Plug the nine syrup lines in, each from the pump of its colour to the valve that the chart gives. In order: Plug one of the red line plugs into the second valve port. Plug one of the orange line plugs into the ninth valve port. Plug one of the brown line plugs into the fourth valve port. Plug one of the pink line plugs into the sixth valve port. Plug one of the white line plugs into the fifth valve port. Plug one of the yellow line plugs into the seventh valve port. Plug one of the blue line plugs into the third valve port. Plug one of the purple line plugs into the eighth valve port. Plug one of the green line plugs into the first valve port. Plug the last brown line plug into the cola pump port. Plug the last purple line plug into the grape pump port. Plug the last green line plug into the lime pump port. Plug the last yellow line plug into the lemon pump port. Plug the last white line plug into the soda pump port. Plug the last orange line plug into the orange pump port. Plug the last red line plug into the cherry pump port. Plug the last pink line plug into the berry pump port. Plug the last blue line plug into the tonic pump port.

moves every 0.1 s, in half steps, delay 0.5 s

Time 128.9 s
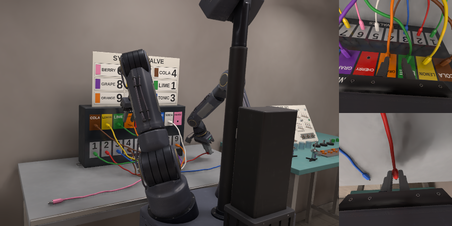C508 R558601634541585534437499578014e571500563 L447558592470585544417500444030e468491487

R438440456500464500500 L424512430500464500500
R432446455500464500500 L428514430500464500500
R429454452500464500500 L431518423500464500500
R423460450500464500500 L436524419500462500500
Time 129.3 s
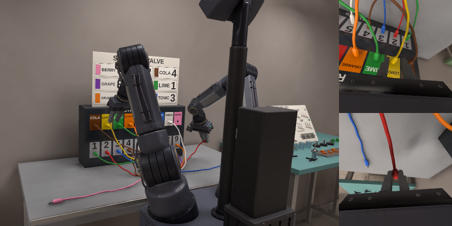C508 R549583626531585543419500558014e579492551 L431558576460585535435500424030e467489479

R419466451500464500500 L444528417498462501500
R417470451500466500500 L452532415498464501500
R415474452498464501500 L459538411500464500500
R415480457498464501500 L471542411500464500500
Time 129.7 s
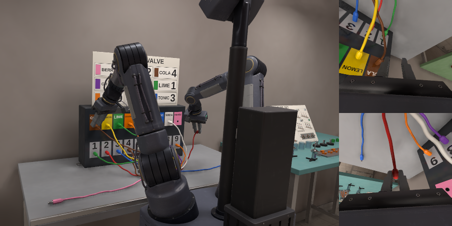C508 R535571616518585550406500533014e584489544 L414561560452585522459501409030e466489475

R409484462501464502500 L479544409500462500500
R405486467501464502500 L485548408500462500500
R404490477500464500500 L492550409500464500500
R400496488500464500500 L499552410498464501500
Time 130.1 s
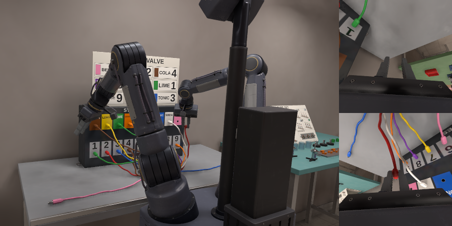C508 R517564605504585553400501507014e582488542 L402568541448585508485500401030e465488471

R406502498501466502500e453520535 L505554411498464501500
R419508510499470503500e458522536 L509554416500464500500
R433512518499474503500 L515552419500464500500
R445514520501480502500 L518546427499468498500
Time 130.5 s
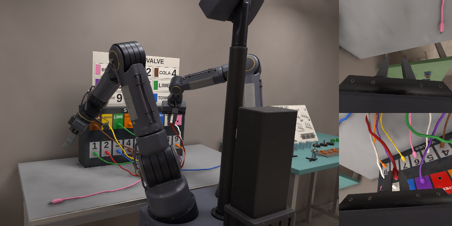C508 R497560597489585552402500479014e574489544 L398579522448585493514501401030e465488469

R459512522500488500500 L518542436499474498500
R470510521 L517536443500478500500
R484506513 L515530456500484500500e491504505
R496502505501500502500 L512522467
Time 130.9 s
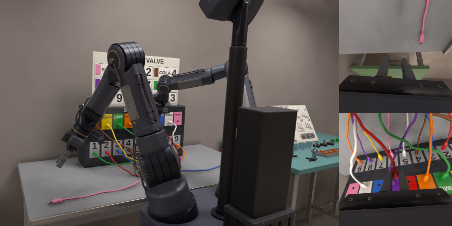C508 R477562598477585547410500456014e564494551 L399591503451585479540500409030e464489470

L509514479
hold
hold
hold
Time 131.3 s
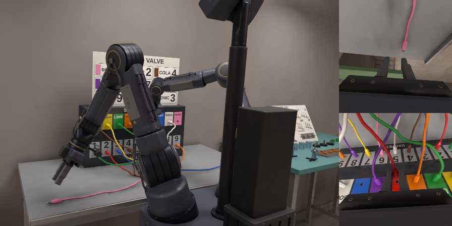C508 R469564602474585545414500449014e558497554 L402599491456585471556500417030e463489472

hold
hold
L503498501
hold
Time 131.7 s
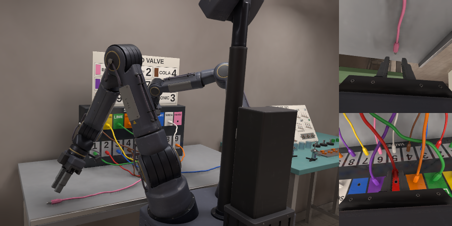C508 R468565603473585546414500449014e558498555 L404603486457585469558500419030e462490472

R504498500
hold
hold
hold
hold
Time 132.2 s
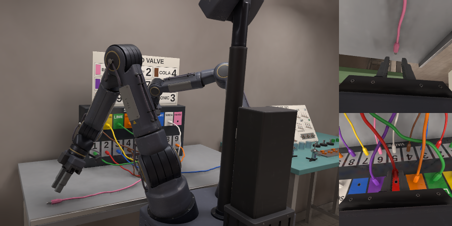C508 R468565603473585546414500449014e558498555 L404603486457585469558500419030e462490472

hold
hold
hold
hold
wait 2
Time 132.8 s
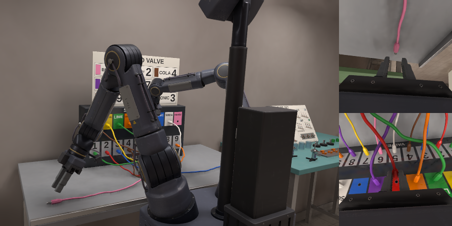C508 R468565603473585546414500449014e558498555 L404603486457585469558500419030e462490472

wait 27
R497498506
R492496515
R492498515
R496498514
R497498511
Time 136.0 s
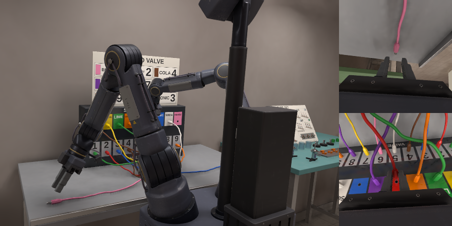C508 R468565603473585546414500449014e558498555 L404603486457585469558500419030e462490472

R497498511
R497498506
hold
hold
